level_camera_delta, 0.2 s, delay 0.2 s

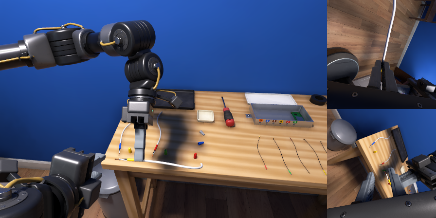R -151 340 250, 11 57 81, 25 -81 54, 30. L -69 365 296, -6 70 -71, -1 -72 -70, 5. Camera 526, -2 61 79, 100 4 0

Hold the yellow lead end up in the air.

R500500500 L447484473491519513495
